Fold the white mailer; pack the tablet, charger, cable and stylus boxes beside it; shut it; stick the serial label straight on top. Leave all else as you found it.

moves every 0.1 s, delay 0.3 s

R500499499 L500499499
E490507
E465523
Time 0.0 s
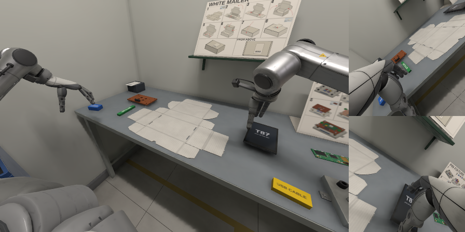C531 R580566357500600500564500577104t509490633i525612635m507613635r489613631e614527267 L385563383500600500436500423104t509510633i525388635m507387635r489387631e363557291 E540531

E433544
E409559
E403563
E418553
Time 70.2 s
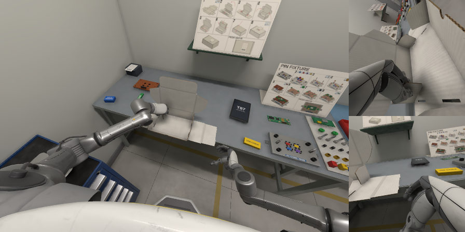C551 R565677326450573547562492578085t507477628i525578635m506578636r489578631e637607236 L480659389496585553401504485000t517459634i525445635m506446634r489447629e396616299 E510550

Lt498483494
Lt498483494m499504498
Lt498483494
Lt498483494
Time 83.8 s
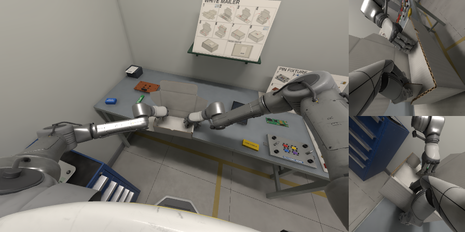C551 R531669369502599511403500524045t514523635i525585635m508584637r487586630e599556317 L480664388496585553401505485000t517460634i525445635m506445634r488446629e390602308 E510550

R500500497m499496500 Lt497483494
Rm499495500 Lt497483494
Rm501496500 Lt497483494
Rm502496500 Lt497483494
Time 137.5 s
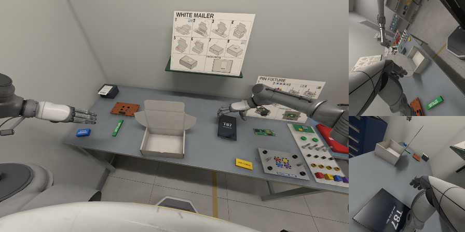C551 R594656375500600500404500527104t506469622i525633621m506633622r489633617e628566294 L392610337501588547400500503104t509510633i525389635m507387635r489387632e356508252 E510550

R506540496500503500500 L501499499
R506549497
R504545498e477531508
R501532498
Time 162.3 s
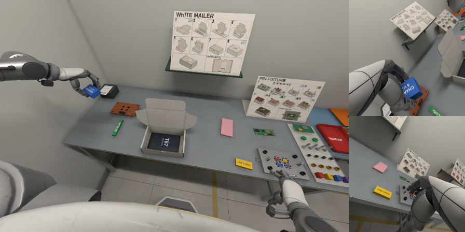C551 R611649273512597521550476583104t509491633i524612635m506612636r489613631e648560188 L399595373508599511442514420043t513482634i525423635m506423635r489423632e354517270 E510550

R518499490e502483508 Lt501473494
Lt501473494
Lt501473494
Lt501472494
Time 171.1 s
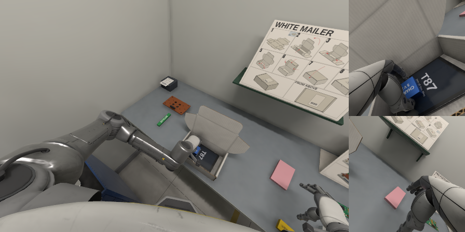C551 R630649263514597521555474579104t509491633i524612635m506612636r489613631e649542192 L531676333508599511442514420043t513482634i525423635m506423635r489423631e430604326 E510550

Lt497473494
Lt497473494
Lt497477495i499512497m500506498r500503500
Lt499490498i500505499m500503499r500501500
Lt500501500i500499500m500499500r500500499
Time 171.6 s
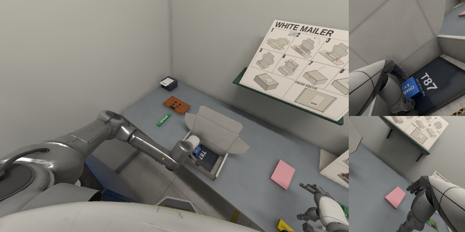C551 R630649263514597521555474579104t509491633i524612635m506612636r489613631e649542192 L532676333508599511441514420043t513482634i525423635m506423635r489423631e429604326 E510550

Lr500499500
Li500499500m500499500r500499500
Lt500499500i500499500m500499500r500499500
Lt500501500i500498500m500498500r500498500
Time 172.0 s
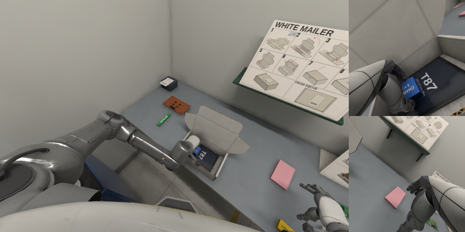C551 R630649263514597521555474579104t509491633i524612635m506612636r489613631e649542192 L532676333508599511441514420046t513484634i525422636m507422635r489422631e429604326 E510550

Lt499505500i500493500m500493500r500493500
Li500493500m500493500r500493500
Lt500502500
Lt500498500r500498500
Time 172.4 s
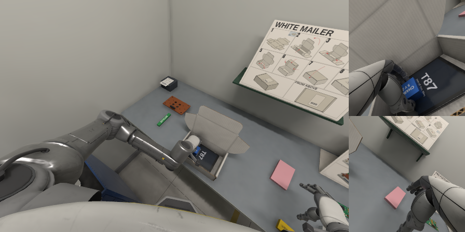C551 R630649263514597521555474579104t509491633i524612635m506612636r489613631e649542192 L532676333508599511441514420051t513486634i525419636m507418636r489418631e429604326 E510550

L499495499
L499488499t500498500
L499473499r500499500e499487510
L499458499t500499500e499478515
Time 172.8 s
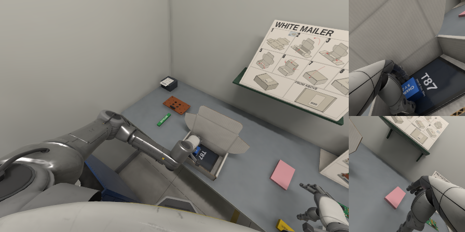C551 R630649263514597521555474579104t509491633i524612635m506612636r489613631e649542192 L531676333508599511441514420057t512487634i525414636m507413636r489413631e429604327 E510550

L496450496e497475515
L493451492e496477513
L494467492e498485508
L497488496e501494503
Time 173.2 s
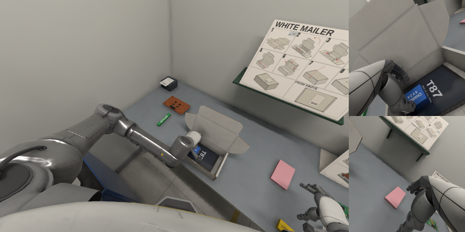C551 R630649263514597521555474579104t509491633i524612635m506612636r489613631e649542192 L531662333508599511441514420056t513486634i525414636m507413636r489413631e429598330 E510550

L499497499e502498501
Le502500501
hold
hold
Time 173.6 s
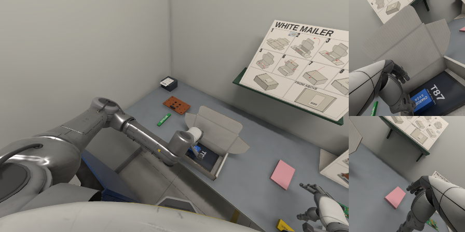C551 R630649263515597521555474579104t509491633i524612635m506612636r489613631e649542192 L530651331508599511441514420056t513485634i525414636m507413636r489413631e427592334 E510550

hold
hold
Rt500499500
hold
hold
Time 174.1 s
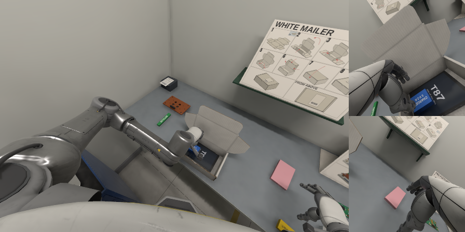C551 R630649263514597521555474579104t509490633i524612635m506612636r489613631e649542192 L530651331508599511441514420056t513485634i525414636m507413636r489413631e427592334 E510550

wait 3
R499498501t501504501i500498501m500499500r500498500 L475495499502498499500
R500497503t501508501i500495501m500496500r500495500 L452490499503496498500e455493491
Rt502510501i500492501m500492500r500492500 L443488500504496498500e447488489
R498498500t502510500i500492499m500490500r500490500 L442488500504496498500e446487485
Rt501504500i501497498m500490500r499494500 L443489499504495498500e446486481
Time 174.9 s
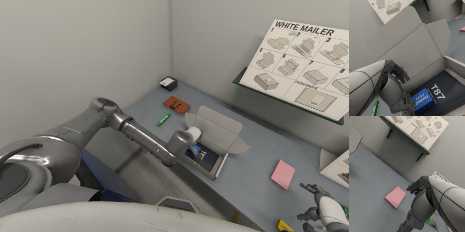C551 R630649263514597521555474579104t509490633i524612635m506612636r489613631e649542192 L525650331508599512442515420056t513485634i525414636m507413636r489412631e423592333 E510550

Rt500503500m500496500r499494500 L444489499504495498500e446483477
Ri500502499m500497500 L444489500504496498500e446478473
Rt500501500i500501500m501500500 L443489500504496499500e446474469
Rt500504500i500497500m500499500 L442489499503495499500e448471465
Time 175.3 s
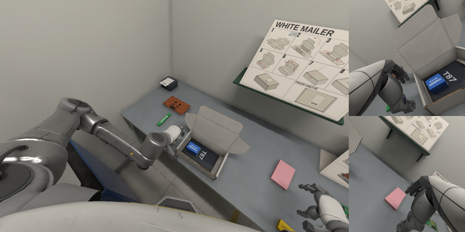C551 R630648264514597521555474579082t511502634i524599636m506601636r489602631e650542192 L502645331511598519448522417056t513485634i525414636m507413636r489412631e400586326 E510550

Rt500501500i500499500 L443489499503495498500e451467461
Rt500502500i500499500m500499500 L444489500504496498500e455463458
Rt500498500i500499500 L444489499504496498500e459458456
Ri500499500 L444489499504496498500e466456455
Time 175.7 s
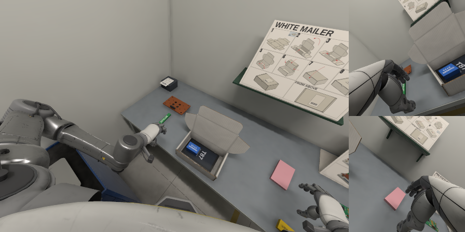C551 R630649264514597521555474579079t511504634i525600635m507599636r488599631e650542192 L478640332512596525454528416056t513485634i525414636m507413636r489412631e376576313 E510550

L444489500504496498500e473452457
L444489500503496498500
L445489499503495498500
L445489499504495498500
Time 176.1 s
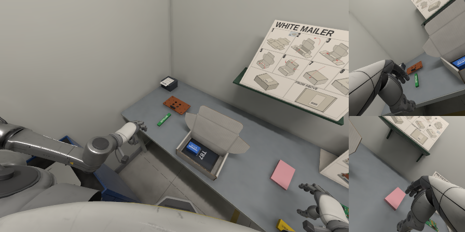C551 R631648264514597521555474579078t511504634i525598635m507598636r488599631e650542193 L454635332514594532460535415056t513485634i525414636m507413636r489412631e358558294 E510550

L449490500503496498500
L469494500
L489497500
L499499500500500500500
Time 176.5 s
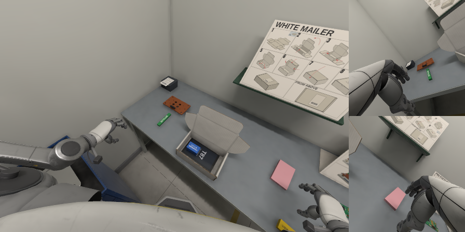C551 R631648264515597521555474579079t511504634i525598635m507598636r488599631e650542193 L429630333514591538467541415056t513485634i525414636m507413636r489412631e351537276 E510550

hold
hold
L500500498
hold
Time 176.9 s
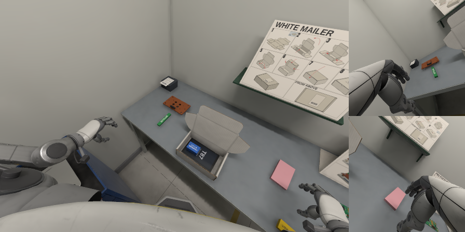C551 R631648264515597521555474579079t511504634i525598635m507598636r488599631e650542193 L421628333515591539469542415056t513485634i525414636m507413636r489412631e351530271 E510550

B496501500
B484502500
B471504499
B465505499
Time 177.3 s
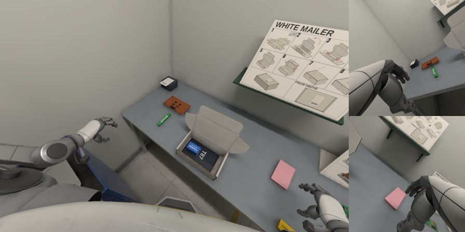C551 R631648264515597521555474579079t511504634i525598635m507598636r488599631e650542192 L421628333515591539469542415056t513485634i525414636m507413636r489412631e351530271 E510550

B470505499
B484503499
hold
hold
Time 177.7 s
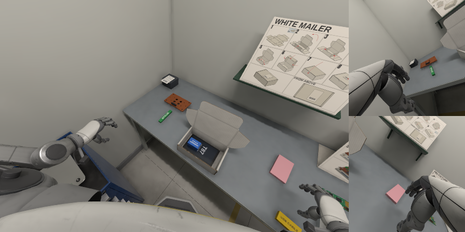C551 R630648263514597521555474579079t511504634i525598635m507598636r488599631e650541192 L421628332515591539469542415056t513485634i525414636m507413636r489412631e351530270 E510550

hold
hold
hold
hold
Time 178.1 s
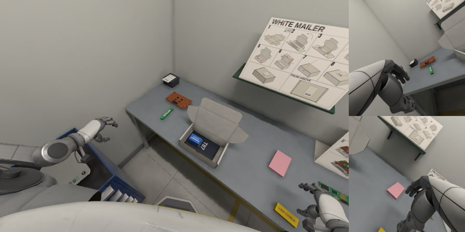C551 R631648264515597521555474579079t511504634i525598635m507598636r488599631e650542192 L422629333515591539469542415056t513485634i525414636m507413636r489412631e351530270 E510550

hold
hold
hold
hold
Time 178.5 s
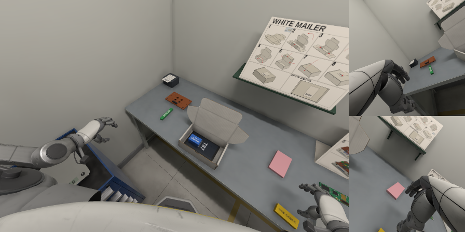C551 R631648264515597522555474579079t511504634i525598635m507598636r488599631e650542194 L422628333515591540469542415056t513485634i525414636m507413636r489412631e351530272 E510550

E489501
E465503
E432505
E401506
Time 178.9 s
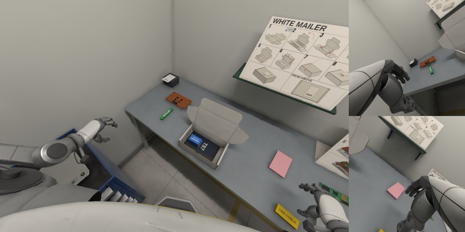C551 R631648264515597521555474579079t511504634i525598635m507598636r488599631e650542192 L421628333515591539469542415056t513485634i525414636m507413636r489412631e351530271 E510550

E375508
E359509
E353509
E360508
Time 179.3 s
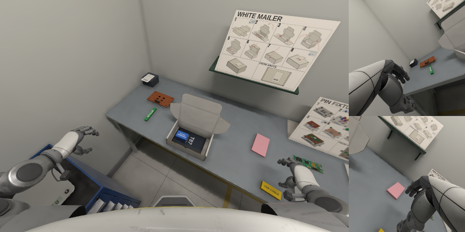C552 R615648302507597525529474592079t511504634i525598635m507598636r488599631e655541240 L395628305502591542496542409056t513485634i525414636m507413636r489412631e346530225 E492552

E377507
E404506
E439504
hold
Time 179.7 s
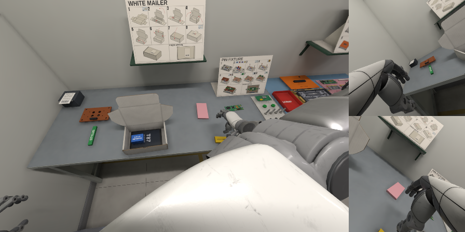C554 R552647357492597524469474592079t511504634i525598635m507598636r488599631e621541330 L372627230477591535550542424056t513485634i525414636m507413636r489412631e380529136 E456554

hold
hold
hold
hold
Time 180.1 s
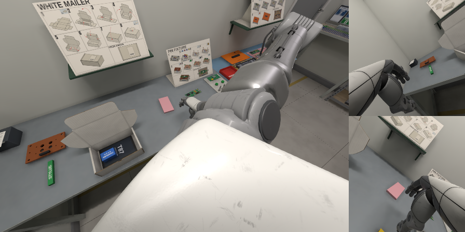C555 R517647366485597521446474580079t511504634i525598635m507598636r488599631e591540358 L377627196469591528568542440056t513485634i525414636m507413636r489412631e409529108 E441555

hold
R480500497500493500500
R459500494500486500500
R452499494500483500500
R455498494500484500500
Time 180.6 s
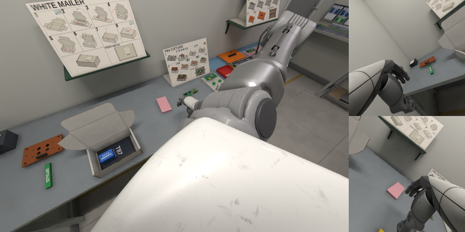C555 R515647366485597521444474579079t511503634i525598635m507598636r488599631e589540360 L378627195468591528569542441056t513485634i525414636m507413636r489412631e411529107 E440555

R472499495500490501500
R490499497500496501500
hold
hold
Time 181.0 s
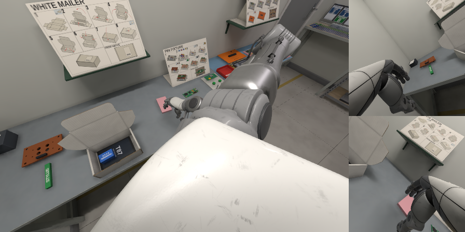C555 R495647364481597517428475564079t511503634i525598635m507598636r488599631e588550361 L378627195468591527569542441056t513485634i525414636m507413636r489412631e411529107 E440555

R501499500 B499499499
B494495495
B486486486
B476476476
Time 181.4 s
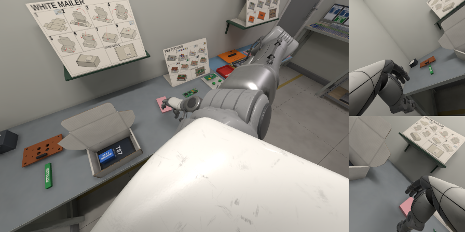C555 R494647364481597517427474563079t511503634i525598635m507598636r488599631e587551361 L378627195468591528569542441056t513485634i525414636m507413636r489412631e411529107 E440555

B467469468
B461463462
B458460458
B457460458
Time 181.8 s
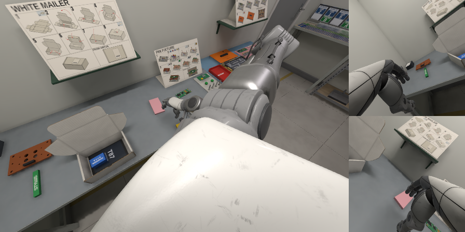C555 R495647364481597517427475563079t511503634i525598635m507598636r488599631e586551362 L379628195469591528569542441056t513485634i525414636m507413636r489412631e412529106 E440555

B459462460
B465466465
B472473472
B481482481
